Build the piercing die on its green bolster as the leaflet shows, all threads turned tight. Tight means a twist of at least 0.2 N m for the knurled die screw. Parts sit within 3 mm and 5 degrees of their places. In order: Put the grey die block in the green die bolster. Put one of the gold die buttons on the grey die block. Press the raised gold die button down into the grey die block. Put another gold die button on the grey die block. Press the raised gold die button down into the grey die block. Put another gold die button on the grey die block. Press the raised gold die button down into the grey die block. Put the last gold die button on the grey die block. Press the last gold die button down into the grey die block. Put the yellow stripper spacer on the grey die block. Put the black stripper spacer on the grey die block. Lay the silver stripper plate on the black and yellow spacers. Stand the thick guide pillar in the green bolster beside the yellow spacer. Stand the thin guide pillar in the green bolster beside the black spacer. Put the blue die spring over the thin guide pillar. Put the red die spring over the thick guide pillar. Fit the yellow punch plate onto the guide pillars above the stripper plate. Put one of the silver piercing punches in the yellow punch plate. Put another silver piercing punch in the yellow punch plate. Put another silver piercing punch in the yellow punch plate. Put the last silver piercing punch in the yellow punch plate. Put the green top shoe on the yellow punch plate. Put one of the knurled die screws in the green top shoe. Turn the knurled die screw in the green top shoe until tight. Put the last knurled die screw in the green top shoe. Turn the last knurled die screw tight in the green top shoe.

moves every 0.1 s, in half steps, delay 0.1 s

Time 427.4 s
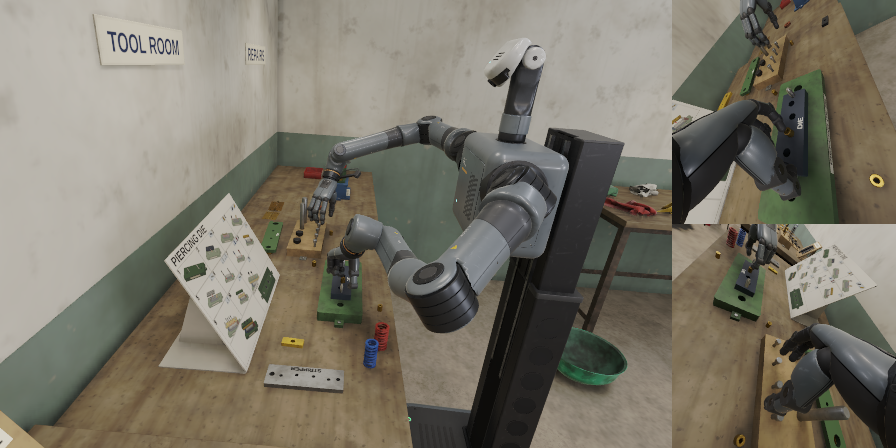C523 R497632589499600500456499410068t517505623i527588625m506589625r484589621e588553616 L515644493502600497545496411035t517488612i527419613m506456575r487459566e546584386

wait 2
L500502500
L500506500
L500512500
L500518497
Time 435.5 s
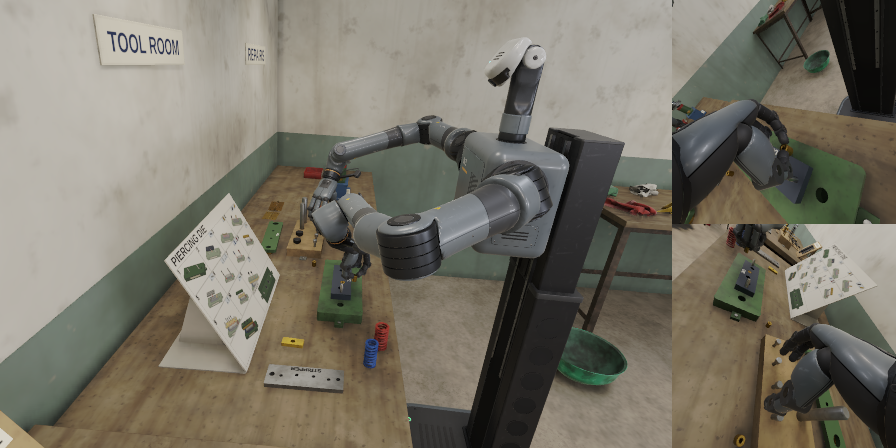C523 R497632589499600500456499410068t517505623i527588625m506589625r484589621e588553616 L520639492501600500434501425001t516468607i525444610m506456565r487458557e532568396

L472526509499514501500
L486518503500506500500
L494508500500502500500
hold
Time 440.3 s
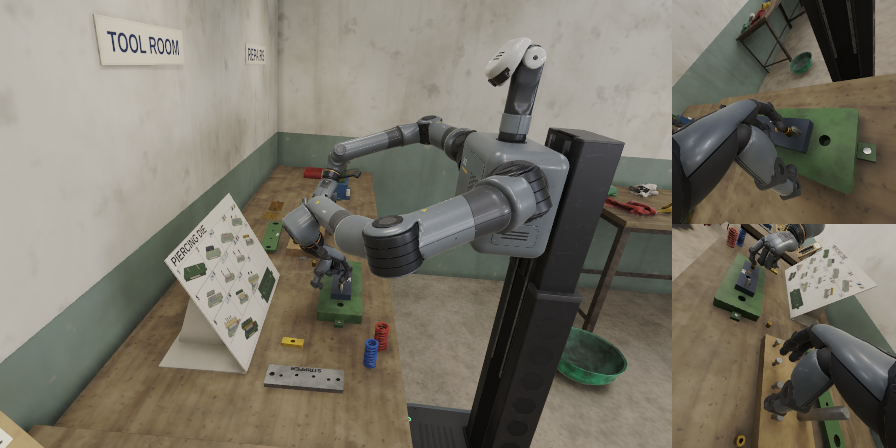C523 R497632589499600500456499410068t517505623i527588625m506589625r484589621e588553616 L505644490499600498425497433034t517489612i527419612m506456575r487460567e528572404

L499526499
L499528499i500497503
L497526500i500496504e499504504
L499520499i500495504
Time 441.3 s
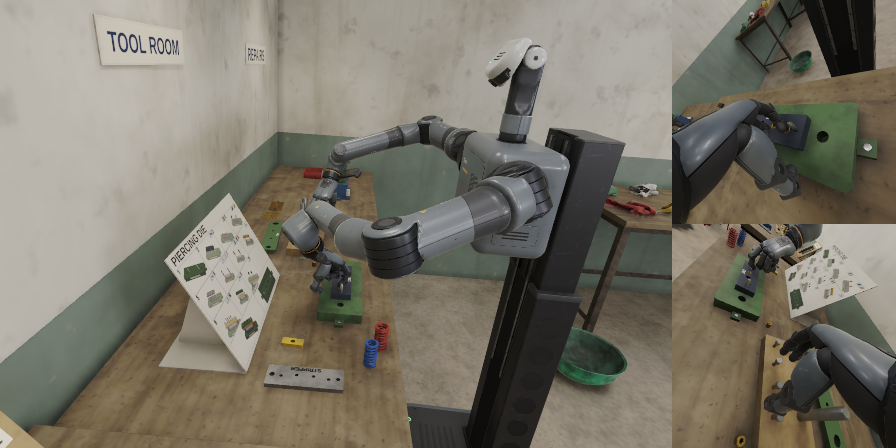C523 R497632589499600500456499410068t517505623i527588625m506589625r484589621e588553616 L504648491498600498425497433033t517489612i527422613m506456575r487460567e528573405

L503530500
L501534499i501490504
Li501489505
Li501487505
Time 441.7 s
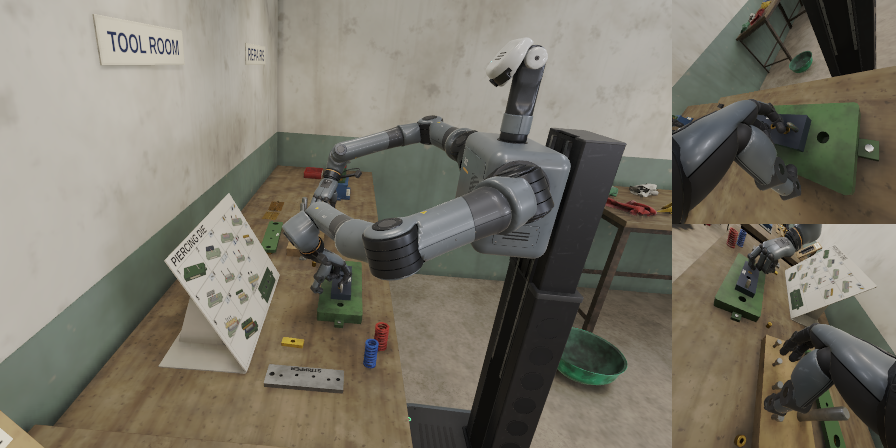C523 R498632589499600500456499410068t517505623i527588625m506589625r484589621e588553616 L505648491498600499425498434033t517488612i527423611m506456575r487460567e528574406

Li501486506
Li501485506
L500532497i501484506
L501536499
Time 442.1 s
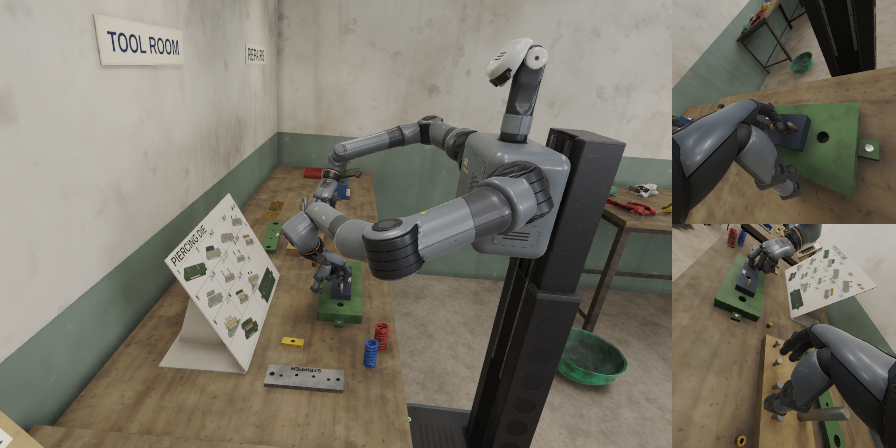C523 R498632589499600500456499410068t517505623i527588625m506589625r484589621e588553616 L505648491499600499425499434033t517489612i527422610m506456575r487460567e528574406

L501540499i501484506
hold
L500540497
hold
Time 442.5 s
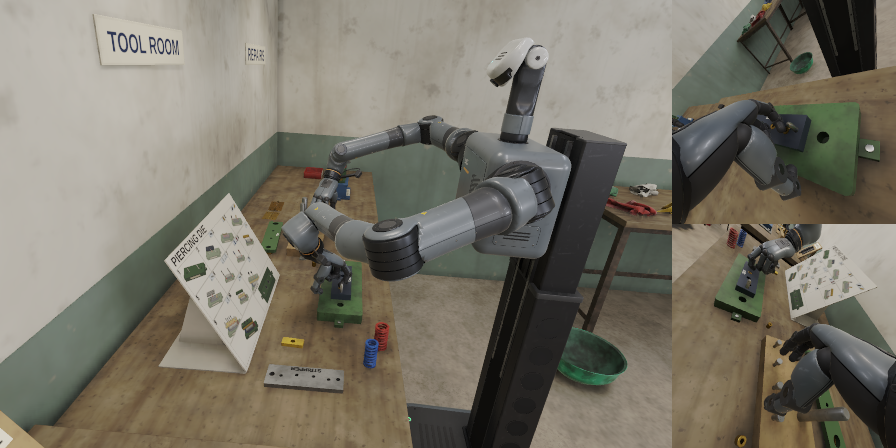C523 R498632589499600500456499410068t517505623i527588625m506589625r484589621e588553616 L505649491499600500425499434033t517489612i527422610m506456575r487460567e528575406

hold
Ri500501500m500499500 Li502483507
Rt500496501i501505501m500487497r501493499
Rt500490500i501511500m500467482r502472490
Rt500485499i501514499m500460464r503454467 Li502483506
Rt500487498i501511498m500470460r503460453
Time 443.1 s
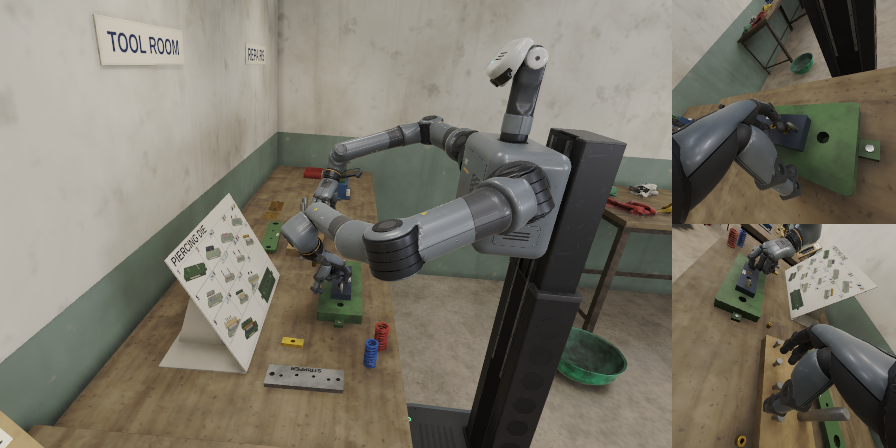C523 R498632589499600500456499410067t517500624i528594625m506574620r485579619e588553616 L505649491500600500425500434033t517489612i527422610m506456575r487460567e528575406

Rm500486471r501479461
Li502482506
Ri500501500m500498493r500499493
Rm500500495r500500495
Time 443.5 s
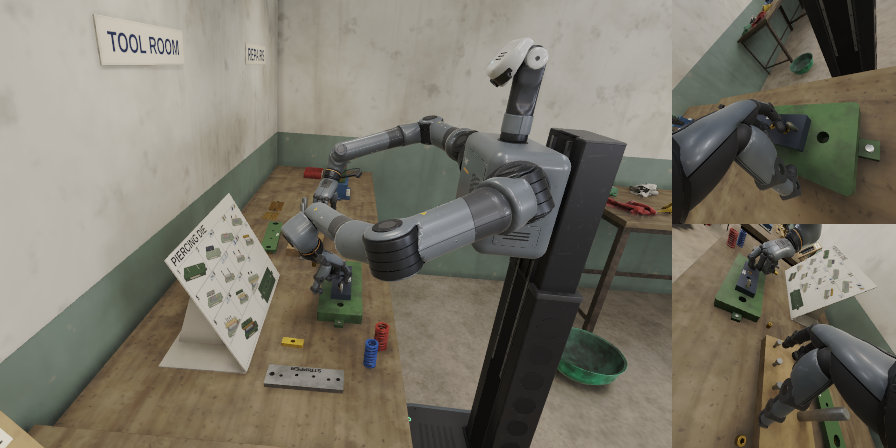C523 R498632589499600500456499410070t517488622i529605624m506544581r487539574e588553616 L505649491500600500425500434033t517489612i527422610m506456575r487460567e528575406

R494504497t500509502i499491502r500501496 L501534496
R493504487500502500500t500515501i499485501r500501497 L501516496
R490502470500506500500t500516497i499485499 L500494492496496504500
R486500445499512499500t500512494i499489494 L497470477496490504500
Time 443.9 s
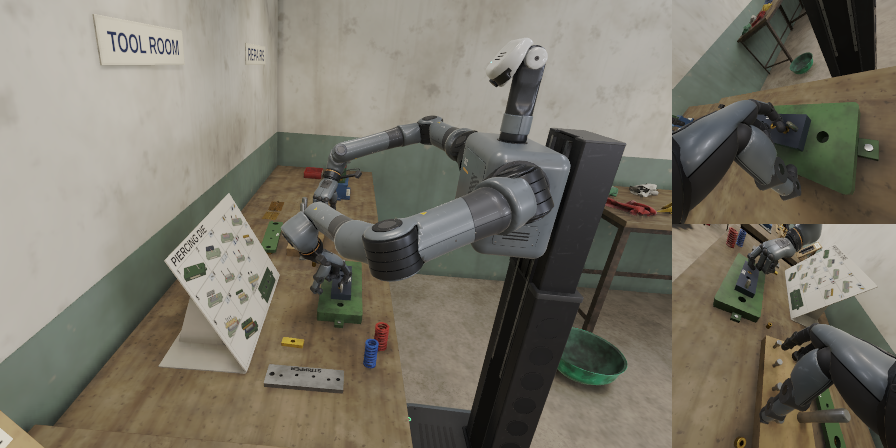C523 R497632588499600500455499411059t517495624i528597625m506544575r487540567e588553616 L504648491499600499425499434034t517489612i527420612m506456575r487460567e528574406

R485500421500516500500t500511488i499489488 L491452458497484506500i501492502e516462452
R484498407500518500500t500512487i499489486 L483454434499474504500i499508499e529460436
R481500401500518500500t500511490i499490490 L479470415500466500500i499513497e541462426
R480508403500518500500t500510495i499490495 L474480406500462500500i499512497
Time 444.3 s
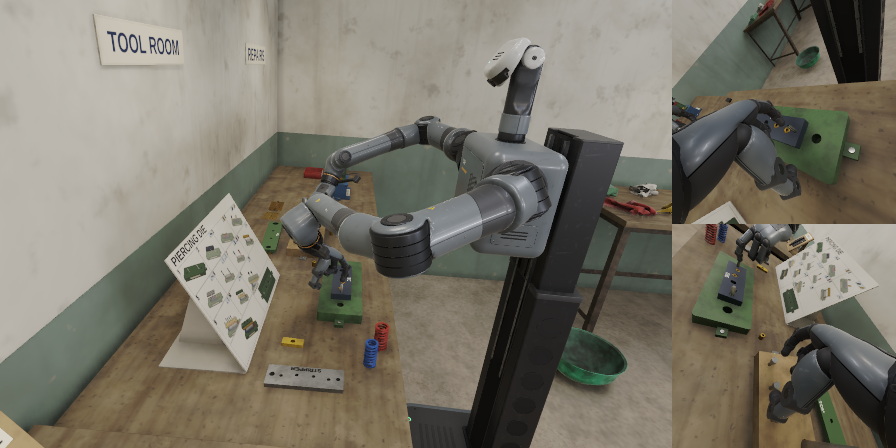C523 R494632573499600500446499416033t517512613i527580614m506544575r487540567e586553615 L502640483498600497434496425041t517488612i528407616m506456575r487460567e531568396

R482522410500518500500t500502499i500498498 L470480407500462500500
R486542425500520500500t501509498i500491497m500500498r500500498 L472482409500464500500
R489560439499520501500t500501500i500497500m500500501r500501500 L474484408501464499500
R491572449499518501500t500502500m500500501r500500501 L474486408500462497500
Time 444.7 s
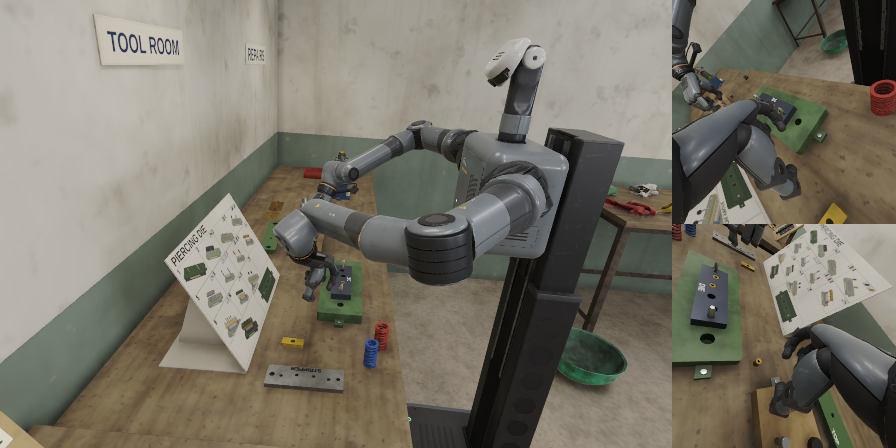C523 R491635555500600500437500423022t517520608i526572609m506544575r487540567e579559613 L497636465499600497454497411035t517488612i527418613m506456575r487460567e543561382

R492572459500516500500t500499500i500499501m500500501r500500501 L473490407499462499500e547470462
R495558473500512500500t501510497i499489496m500500498r500500498 L472496406500462500500e545468468
R500540486t500501500i500500501m500500499r500500499 L470500404500462500500e542472474
R500520497i500503501m500500501 L472500406500464500500
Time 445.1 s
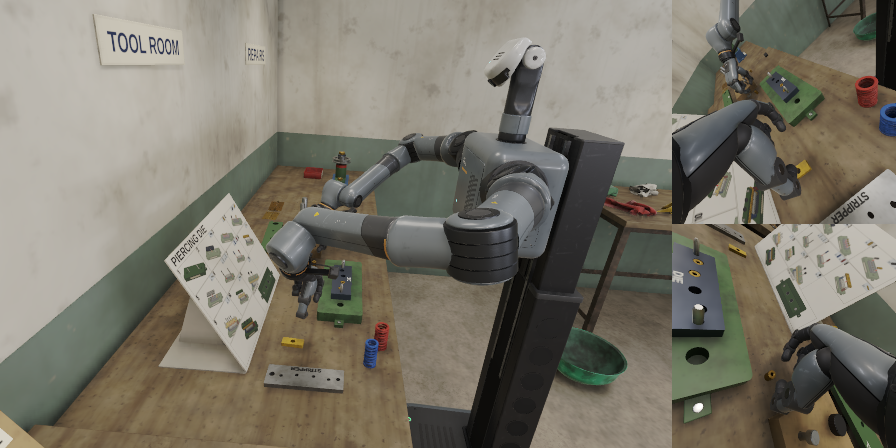C523 R489650544500600499427500432014t518524607i526566608m506544575r487540567e574570610 L491633442500600497484497401035t517488612i527418613m506456575r487460567e553555373

R500506500m500500501r500500501 L473500407500464500500
L473500407500462500500
L476500413500466500500
L479500427500472500500
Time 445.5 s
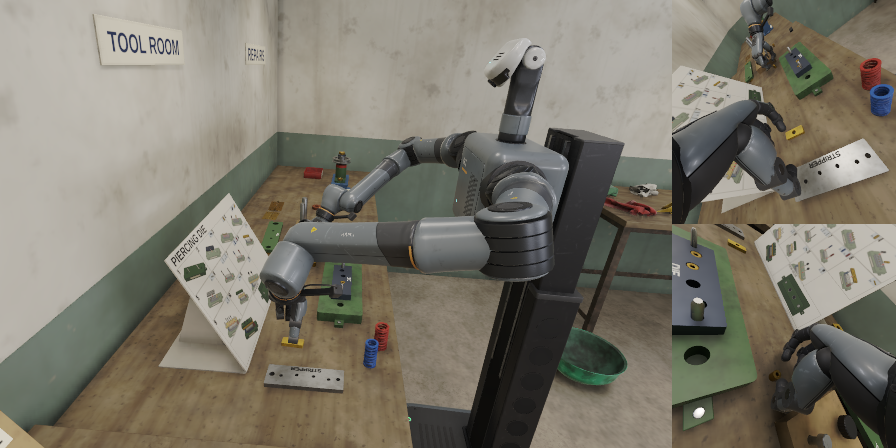C523 R489652544500600499427499432016t517524608i526569609m506544575r487540566e574572610 L485633422501600498512498401035t517488612i527418613m506456575r487460567e561551369

L485500446500480500500
L492500473499488499500
R500500500500502500500
hold
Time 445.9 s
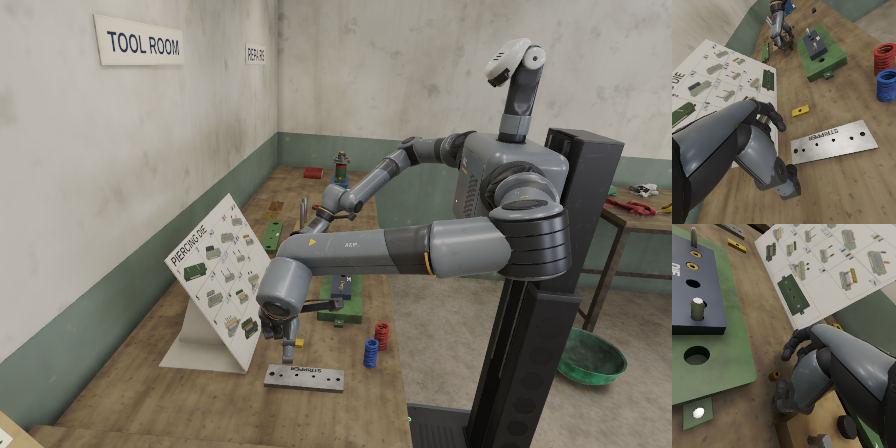C523 R489652544500600499427499432016t517524608i526569609m506544575r487540566e574572610 L482633410502600498528498404035t517488612i527418613m506456575r487460567e564550368

hold
R501504501
R503508500
R503512500
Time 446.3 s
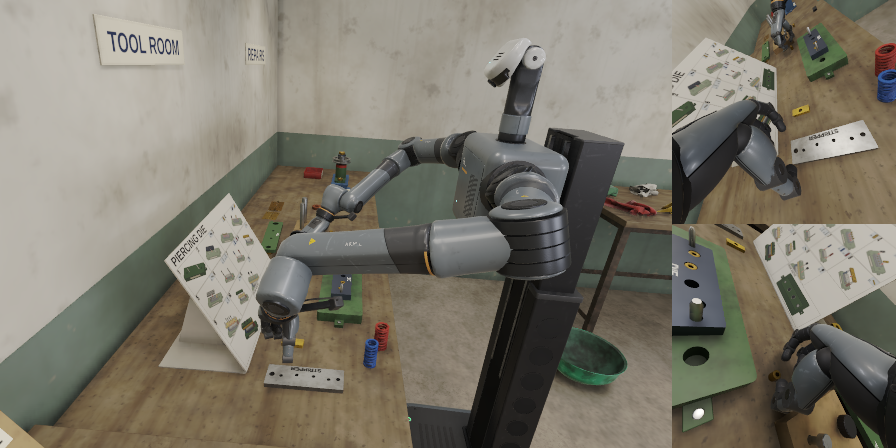C523 R489652544500600499426499433016t517524608i526569609m506544575r487540566e574572610 L482633410502600498528497404035t517488612i527418613m506456575r487460567e564550368

R503514500501500501500
R501514501
R500512500
hold
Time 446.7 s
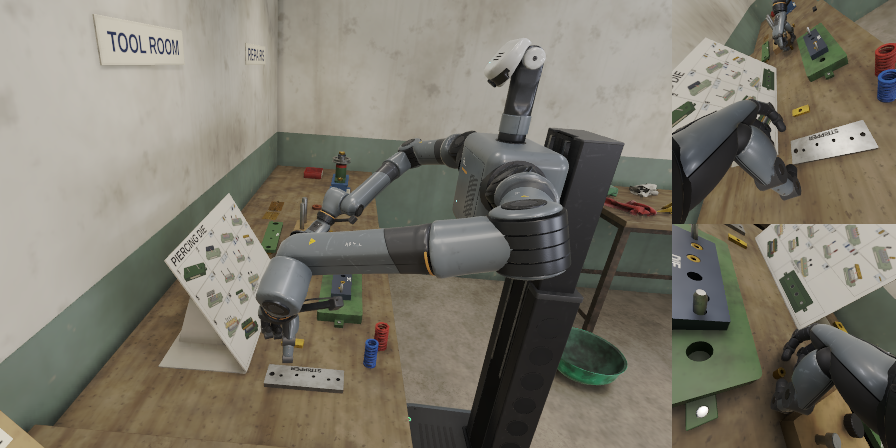C523 R489655544499600500426499433016t517524608i526569609m506544575r487540566e574574609 L482633410502600498528497404035t517488612i527418613m506456575r487460567e564550368

hold
hold
Rt500505500i500495500
hold
Ri500495500
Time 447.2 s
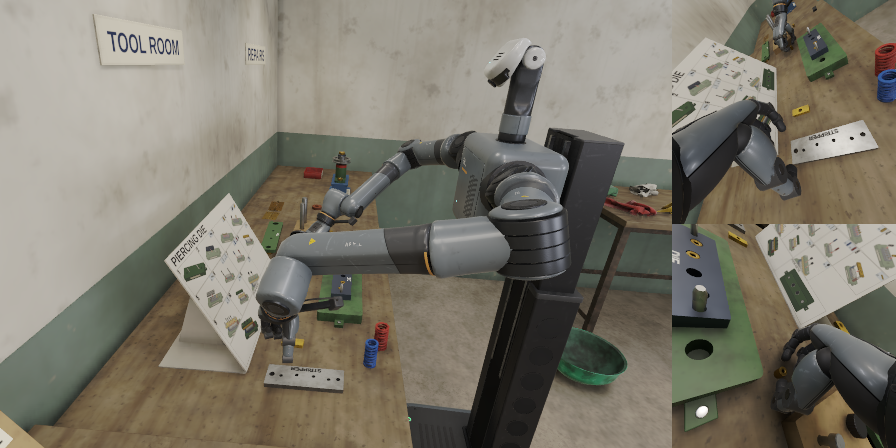C523 R489656544499600500426499433015t517524608i526568609m506544575r487540566e574575609 L482633410502600498528497404035t517488612i527418613m506456575r487460567e564550368

Ri500495500
Rt500501500i500495500
Rt500501500i500495500
Rt500503500i500495500
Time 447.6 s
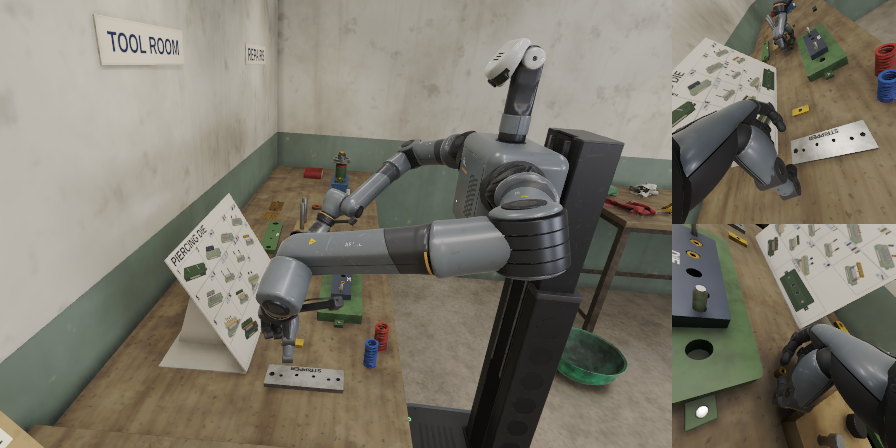C523 R489656544499600500426499433007t517529608i525561609m506544575r487540566e574575609 L482633410502600498528497404035t517488612i527418613m506456575r487460567e564550368

Rt500503500i500495500
Rt500503500i500495500
Rt500504500i500497500
Rt500503498i500497498
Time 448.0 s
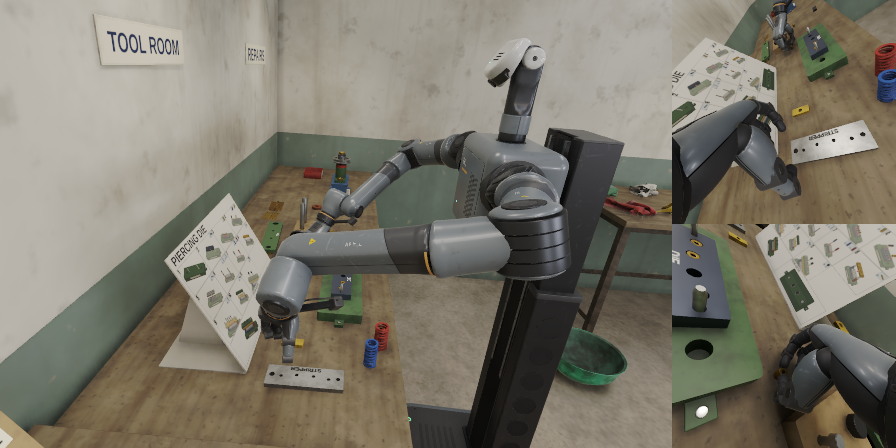C523 R489656544499600500426499433002t517531608i525556609m506544575r487540566e574575609 L482633410502600498528497404035t517488612i527418613m506456575r487460567e564550368

R501502501i500497497m500500498r500500498
R501498501t501505498i500494497m500500497r500500497
R500490500m500500497
R504474493500498500500t501506498m500500497r500500497
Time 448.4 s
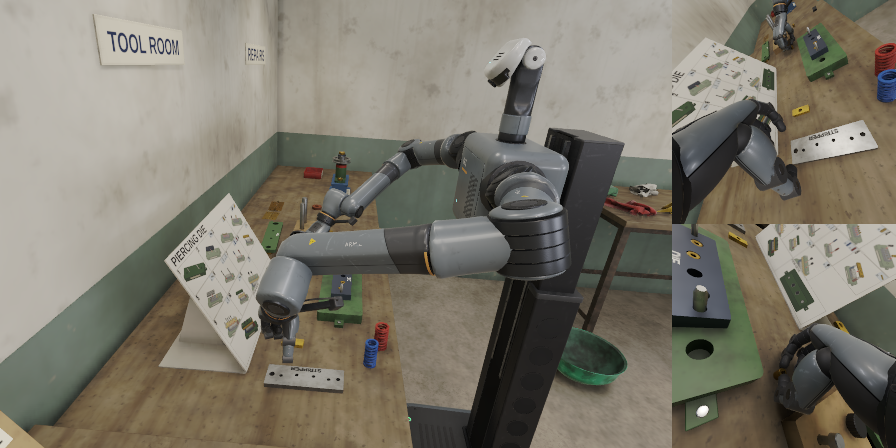C523 R489656544499600500426499433002t517532607i525556609m506544574r487540565e574574609 L482633410502600498528497404035t517488612i527418613m506456575r487460567e564550368

R511456483500496500500t501507497i499494496m500500497
R521444467500492500500t501508497i499492496m500500497r500501498
R535438450500488500500e502466507
R541440437500486500500t502509496i499491495m500500498r500501498
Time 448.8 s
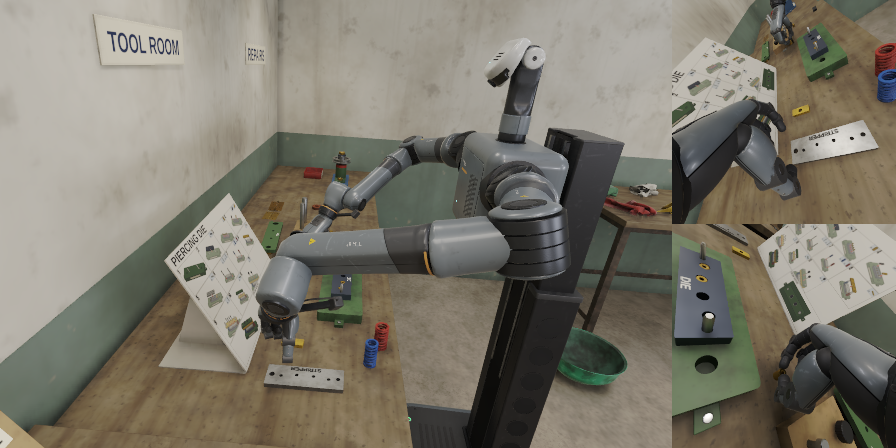C523 R492648540499600500428499430001t517532608i525555610m506544569r487541562e575571611 L482633410502600498528497404035t517488612i527418613m506456575r487460567e564550368

R544446431499484499500
R547464429499484499500t502511495i499490494m500500498r500501497
R550488426499484499500
R551510424499484499500t502512494i499489493m500501498 L500500500
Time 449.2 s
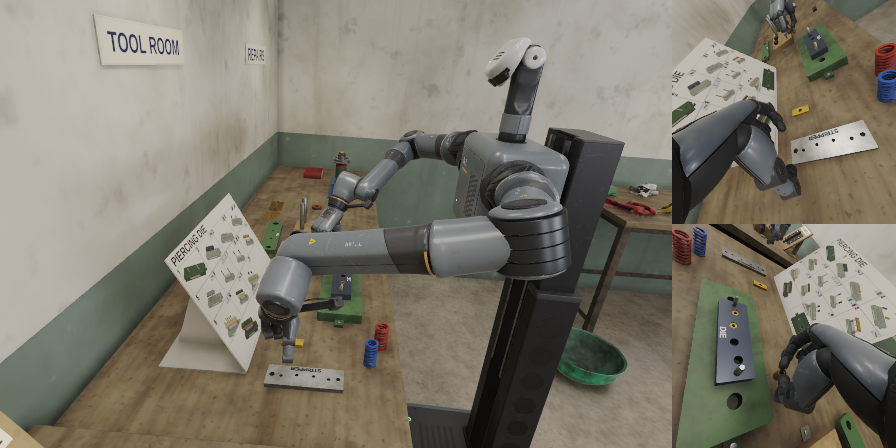C523 R501637526499600500436499423001t517531608i525555610m506544567r487542560e574567611 L482633410502600498528497404035t517488612i527418613m506456575r487460567e564550368

R547524429499484501500
R536528443499488501500t503513494m500501498r500500499
R523526464
R511518483499498499500
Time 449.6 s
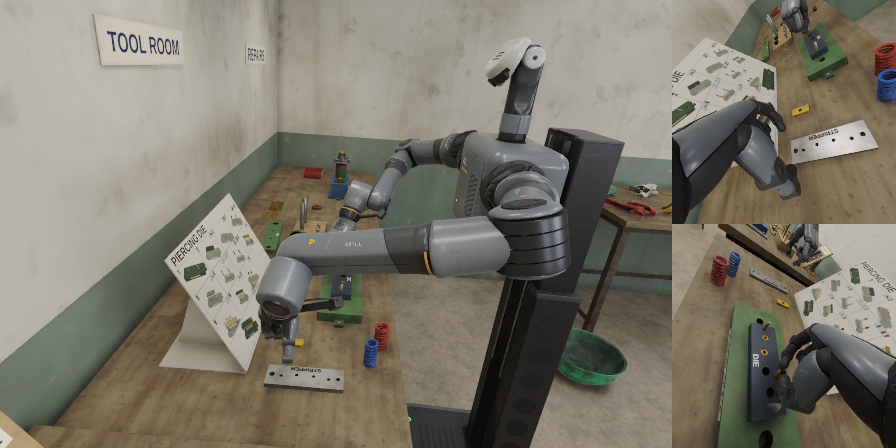C523 R511640512499600499445498416002t516532608i525555610m506545565r487542558e571575608 L482633410502600498528497404035t517488612i527418613m506456575r487460567e564550368

hold
R501500499500498500500
hold
R500500500
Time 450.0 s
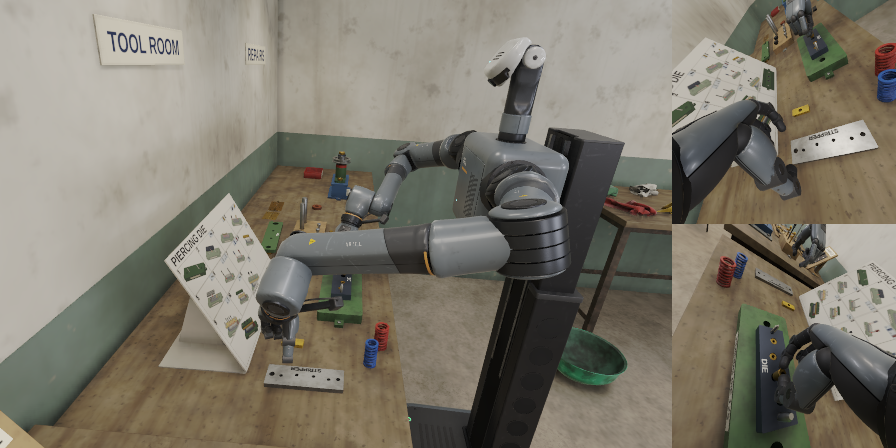C523 R513643509499600498446498416002t517532608i525555610m506545564r487542557e570577606 L482633410502600498528497404035t517488612i527418613m506456575r487460567e564550368

R499502501
R497504500504500499500
R499508499506500500500
R499510499
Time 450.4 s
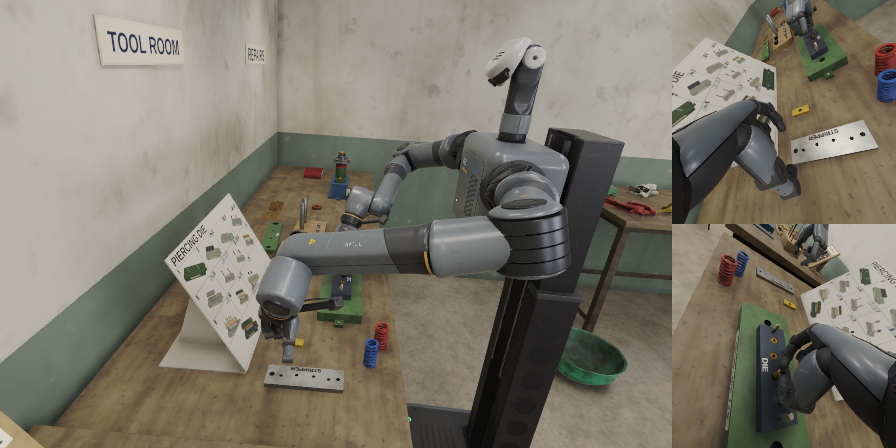C523 R512643509500600500446500416002t517532608i525555610m506545564r487542557e570577606 L482633410502600498528497404035t517488612i527418613m506456575r487460567e564550368

R500510500
R500510500
R501512501
R500498500
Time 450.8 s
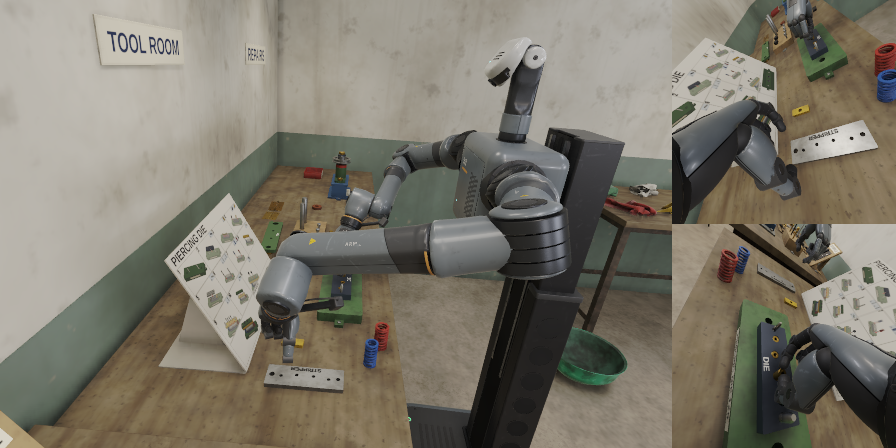C523 R512645509499600501446500416002t517532608i525555610m506545564r487542557e569579605 L482633410502600498528497404035t517488612i527418613m506456575r487460567e564550368

hold
R500498500
hold
hold
hold
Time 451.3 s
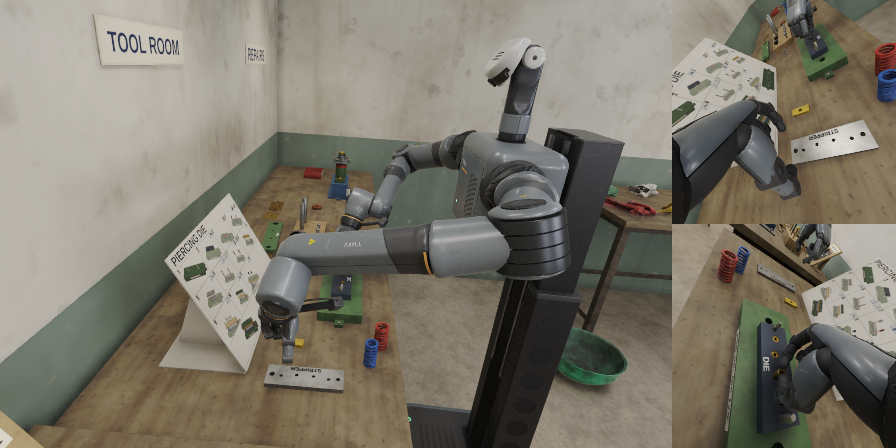C523 R512645509499600501446500416002t517532608i525555610m506545564r487542557e569578605 L482633410502600498528497404035t517488612i527418613m506456575r487460567e564550368

R500502500i499488492m500500499r500501499
R500506500
R500508500
R500510500
hold
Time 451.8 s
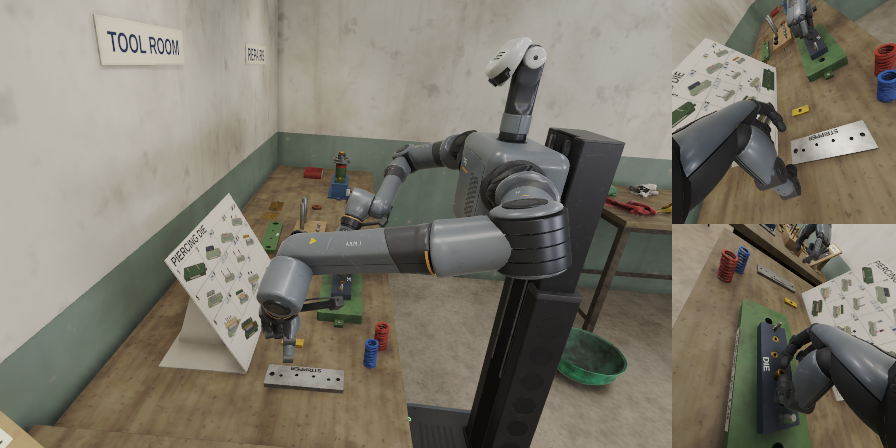C523 R512645509499600501446500416002t517531608i525555610m506545564r486543556e569579605 L482633410502600498528497404035t517488612i527418613m506456575r487460567e564550368

R500510500
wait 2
R501506501t502507498i500494497
R501504501t500499500i500499500
R501498501i500501500
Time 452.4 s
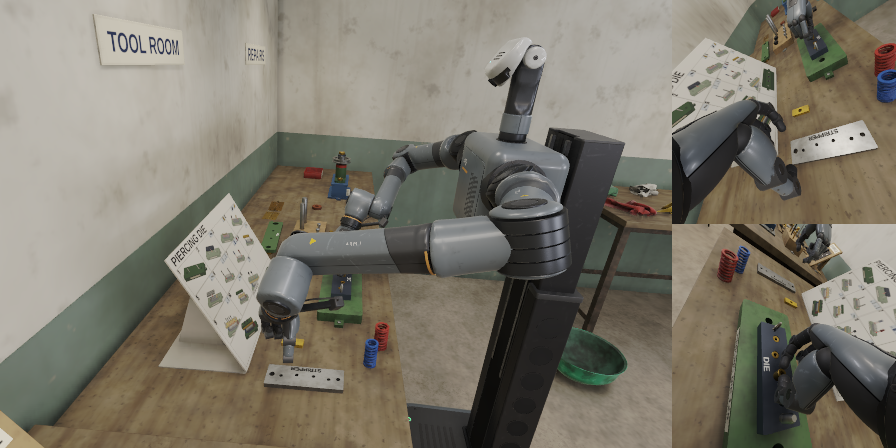C523 R512645509499600501446500416002t516531608i525554609m506545563r486543556e569579605 L482633410502600498528497404035t517488612i527418613m506456575r487460567e564550368

R501490501t500498500i500502500
R501484504t500497500i500503500
R501482504t500495500i500507500m500499502r500499502
R503486508t500491500i501512500m500500506r500498506
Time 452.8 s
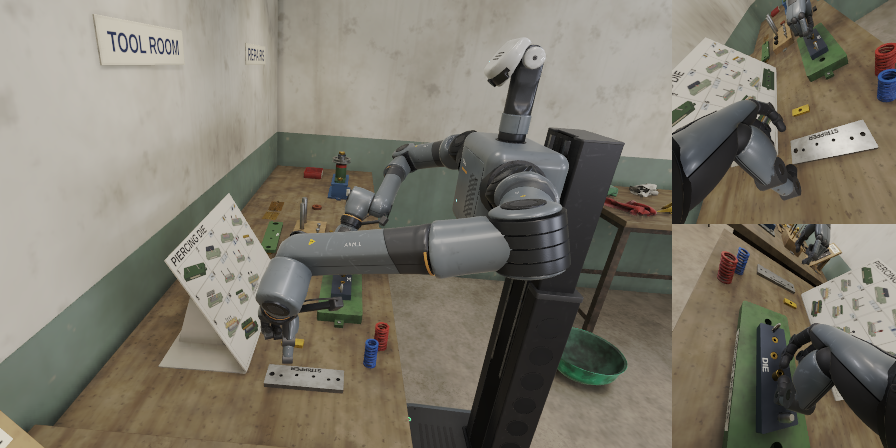C523 R512643509499600501446501416005t516529608i525556609m506545563r486543556e569578606 L482633410502600498528497404035t517488612i527418613m506456575r487460567e564550368

R504492515501500499500t501488501i502516500m500500506r500497506
R507498521t501485505i502517501m500500506r500498507
R509498522500500497500t500488506i501514503m500500505
R507500524t500494503m500499505r500500503
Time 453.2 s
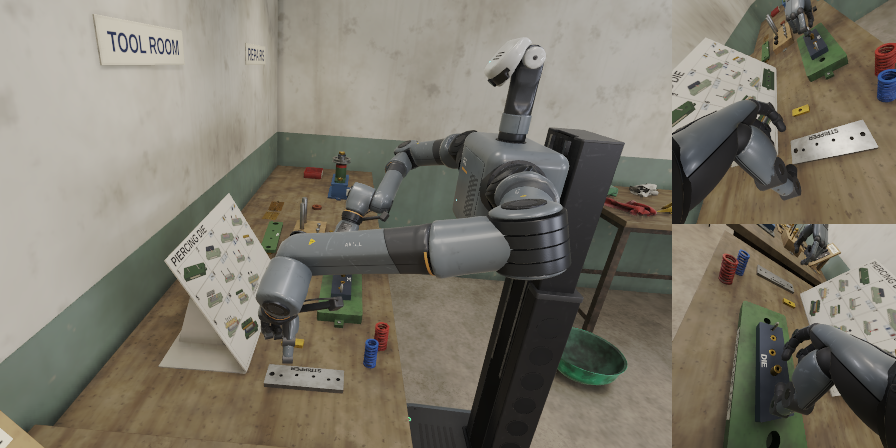C523 R513641512500600502446501416025t517517610i526573610m506545570r487540563e571575608 L482633410502600498528497404035t517488612i527418613m506456575r487460567e564550368

R506500523501500499500t500499499i500504502r500500502
R507500518
R506500514
hold
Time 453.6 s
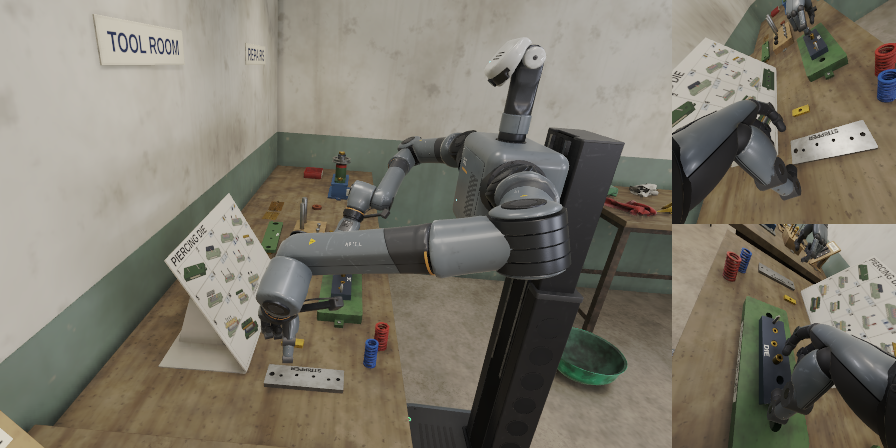C523 R515641517501600502446502416034t517512612i527581613m506544574r487540566e574572610 L482633410502600498528497404035t517488612i527418613m506456575r487460567e564550368

hold
hold
R500502500
R500506500
R501512501
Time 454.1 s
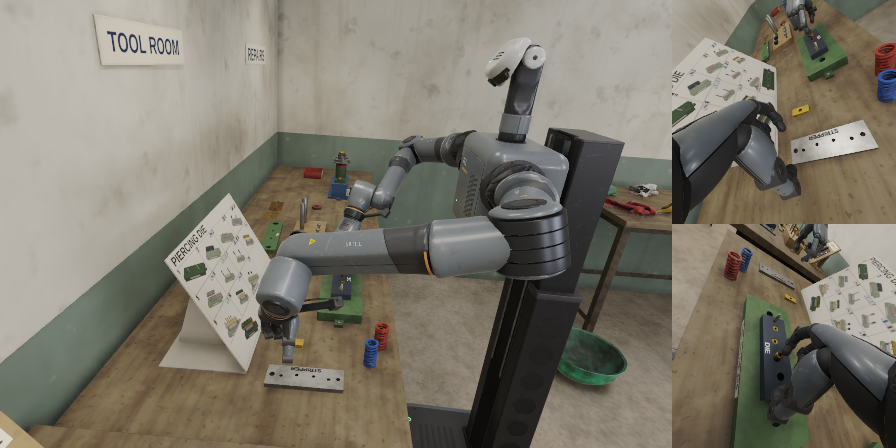C523 R515642518501600502446502416034t517512611i527581613m506544575r487540567e575571610 L482633410502600498528497404035t517488612i527418613m506456575r487460567e564550368

R501516501
R500520500
R501526501
R503526503i500502502
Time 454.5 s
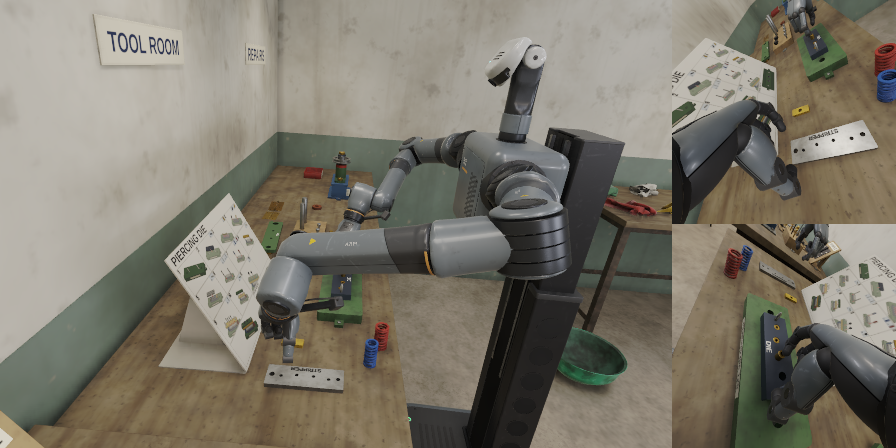C523 R515643518500600501446501416033t517512611i527579611m506544575r487540567e575573610 L482633410502600498528497404035t517488612i527418613m506456575r487460567e564550368

R503526503i500504504
Ri500505504
R504522504i500507505
Ri501508505
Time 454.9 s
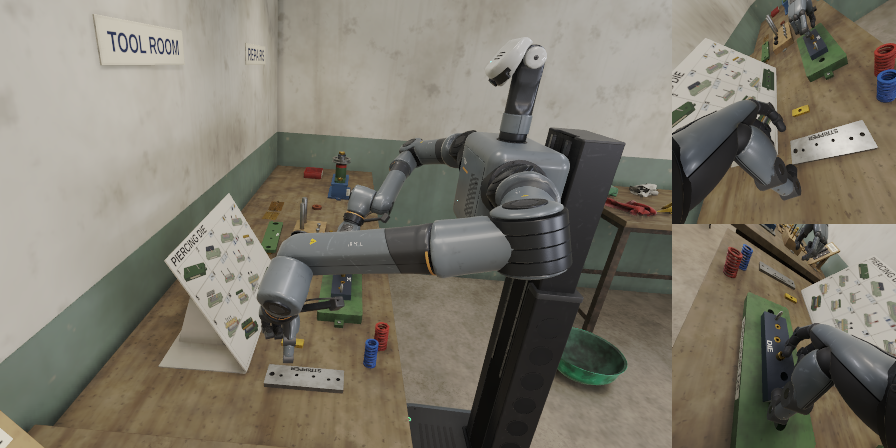C523 R515645517500600500446500416032t517512611i527577610m506544575r487540567e575574610 L482633410502600498528497404035t517488612i527418613m506456575r487460567e564550368

Ri501509506
Ri501509506
R503524503i501510505
R503530503
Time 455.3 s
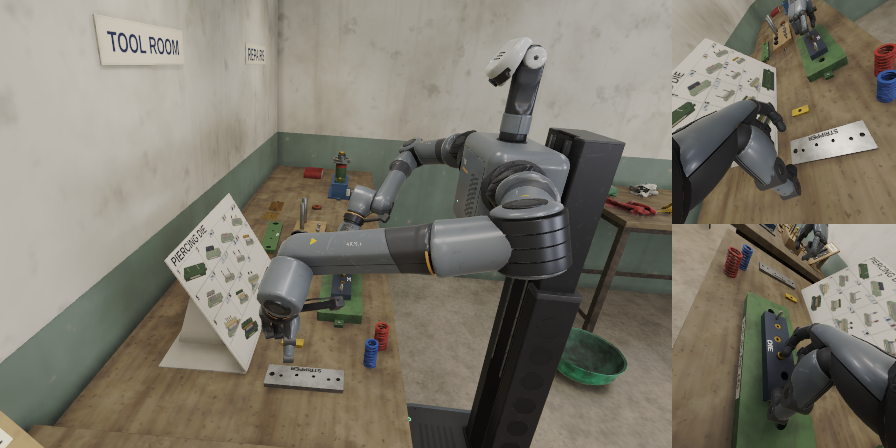C523 R515645517500600500446500416033t517512611i527578612m506544575r487540567e575574610 L482633410502600498528497404035t517488612i527418613m506456575r487460567e564550368

R503534503i501511504
R503534503
R503534503i501511504
R503540503t500500501i501512504
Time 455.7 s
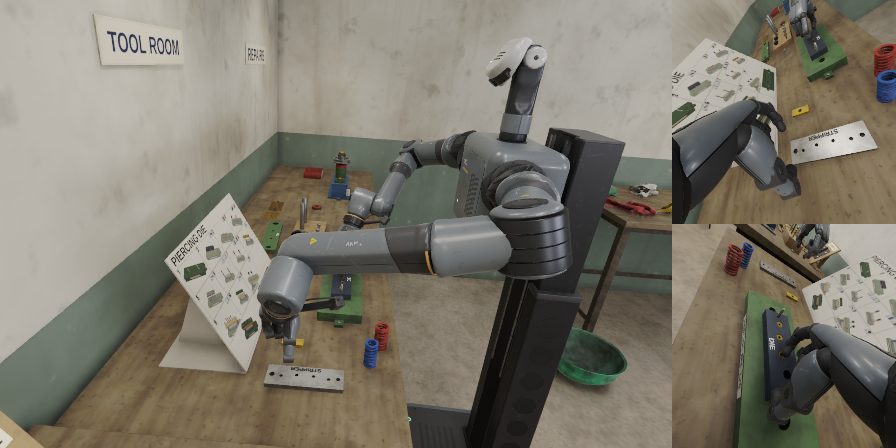C523 R515647517499600500446499416033t517512611i527579612m506544575r487540567e575575610 L482633410502600498528497404035t517488612i527418613m506456575r487460567e564550368

R503542503
Ri501513504
Ri501514505
Rt500500502
R504540504t500503498i501508501
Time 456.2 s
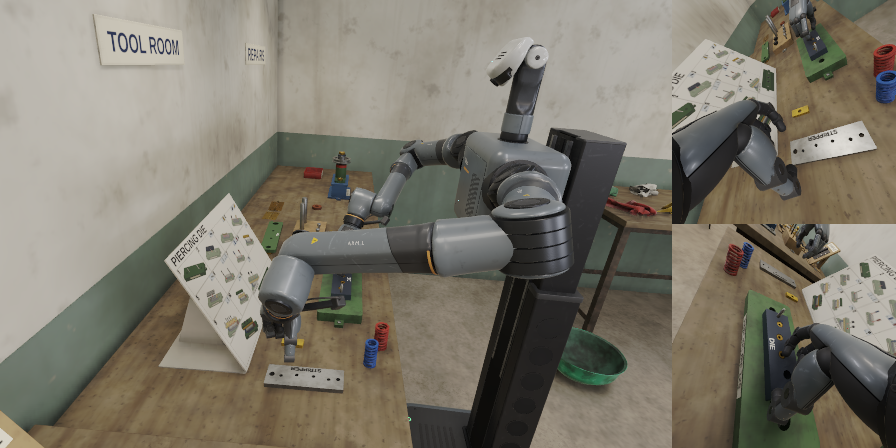C523 R515647517499600500446499416033t517511611i527579612m506544575r487540567e575575609 L483633410502600498528497404035t517488612i527418613m506456575r487460567e564550368

R504524504t500508497i500497498
R503502506506502494500t500511498i499494499
R499472510504506496500t500503500i499496500r500500499
R490442516504512499500t501504498i500493497m500500497r500500497
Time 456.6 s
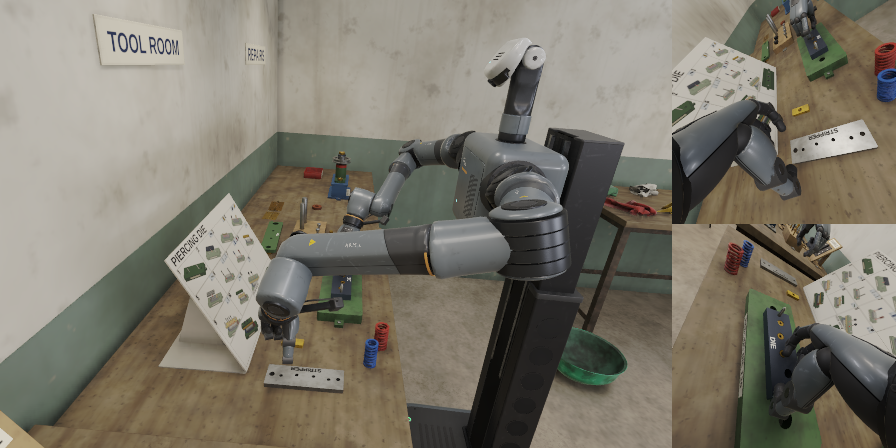C523 R515647518501600500446501416026t517518608i527578610m506544575r487540567e575575610 L482634410502600498528497404035t517488612i527418613m506456575r487460567e564550368

R483442526503522500500t501509497i499489495
R475460534501532501500t500499499i500498499m500500501r500500501 L501498501
R468474539500536500500t500501501i500498502
R467478540500538500500t499496501i500501502
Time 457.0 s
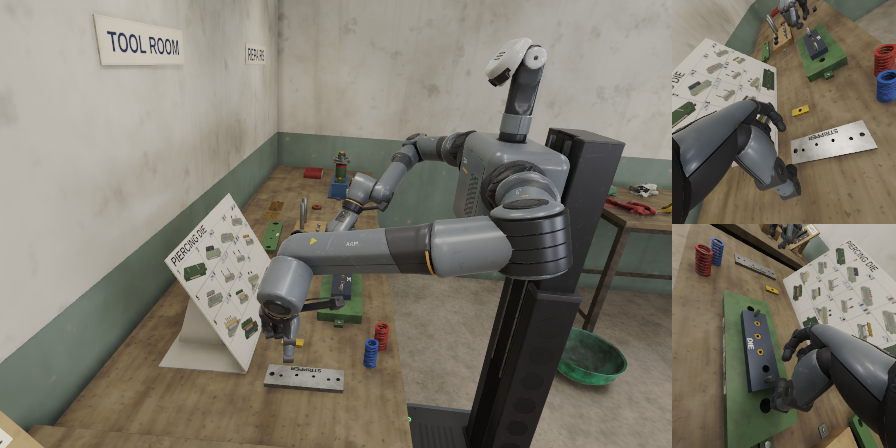C523 R511636524502600501431502428017t518523607i526569607m506544573r487540565e578569612 L482633410502600498528497404035t517488612i527418613m506456575r487460567e564550368

R468478542500538500500t500503500i500495499m500500499r500500499e507482504
R468476539500536500500t500502500i500499500m500501500r500500501e507488504
R468476539501536501500t500503499i500497499m500500499r500500499e504494501 L501500499
R470478540501538501500t499500500i500502501m500500501r500500501
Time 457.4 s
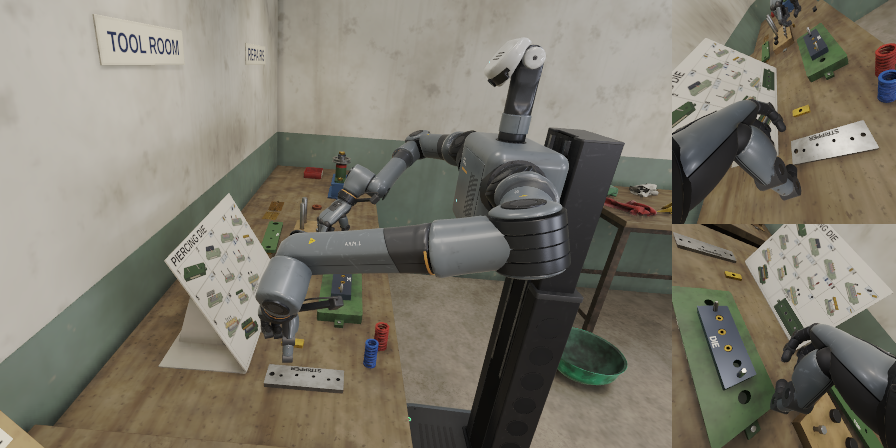C523 R504631532503600500414502449015t518524607i526567608m506544574r487540566e580566613 L482633410502600498528497404035t517488612i527418613m506456575r487460567e564550368

R472482543500538500500t500499500
R477486547500538500500
R484490551500538500500
R491496552500538500500
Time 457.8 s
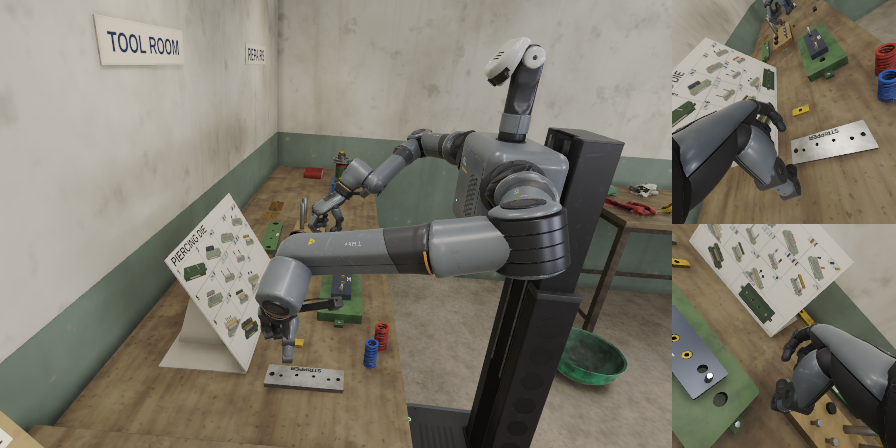C523 R498627542502600500403502476016t517524607i526568609m506544575r487540567e582565614 L482633410502600498528497404035t517488612i527418613m506456575r487460567e564550368

R494500555500538500500
R494502555501536499500
R494500555503536500500
R494500555501538501500
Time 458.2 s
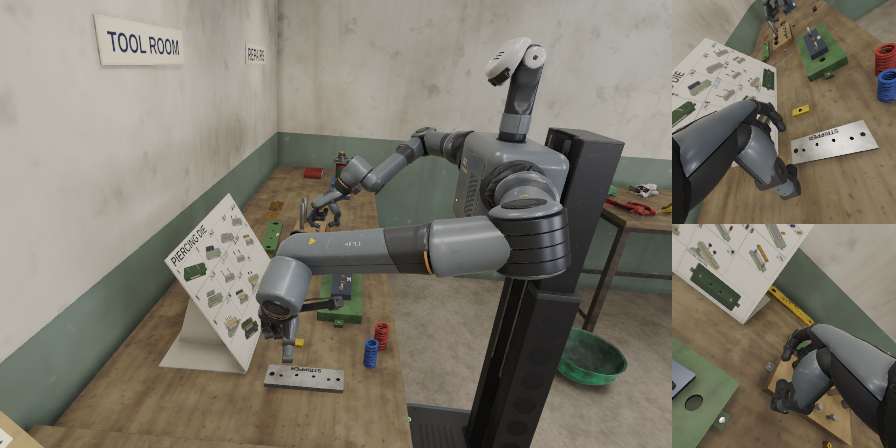C523 R496627554503600499400503503016t517523607i526568609m506544575r487540567e585563615 L482633410502600498528497404035t517488612i527418613m506456575r487460567e564550368

R495500557500538500500
R495500557500538500500
R495500557500538500500e504492501
R494502555500536500500e500494500
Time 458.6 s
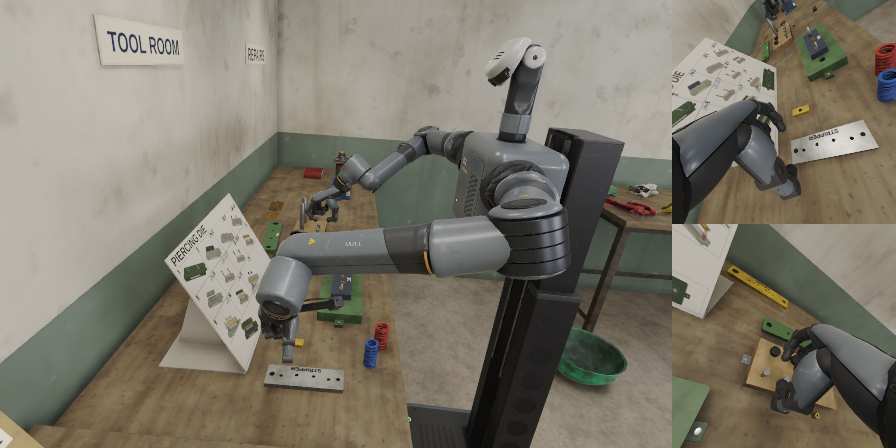C523 R495627566502600498405503531016t517523607i526568609m506544575r487540567e588562616 L482633410502600498528497404035t517488612i527418613m506456575r487460567e564550368

R494500555500538500500e500496500
R497500555501538499500e500500500
R497502555501538499500e497498500
R497504555500536500500e496504499
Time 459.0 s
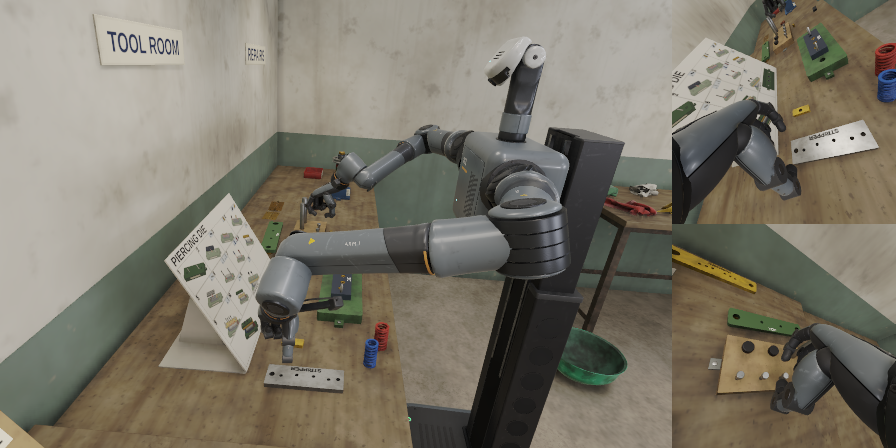C523 R494627576502600497416503554016t517523607i526568609m506544575r487540567e588561616 L482633410502600498528497404035t517488612i527418613m506456575r487460567e564550368

R501508551501538501500e500504500
R508518547501538501500e499510499
R515530542501538499500
R518534539500538500500
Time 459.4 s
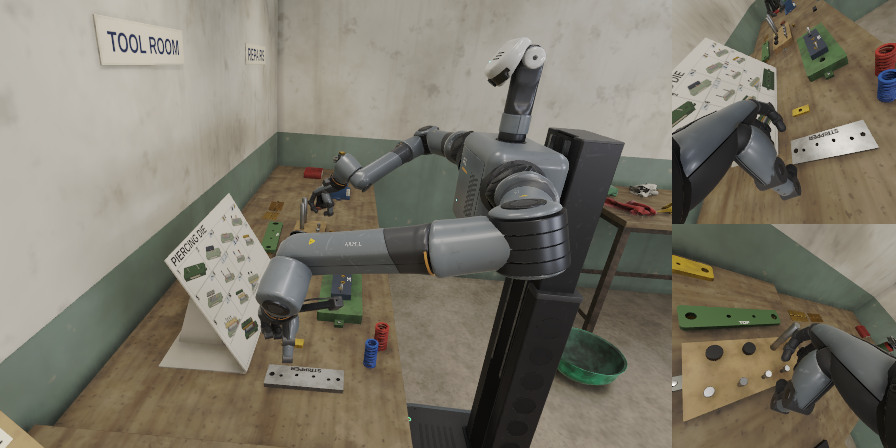C523 R494630588500600497437503577016t517523607i526568609m506544575r487540567e588562616 L482633410502600498528497404035t517488612i527418613m506456575r487460567e564550368

R519536538500536500500
R519536538500536500500
R520536536500538500500
R522536538501538499500
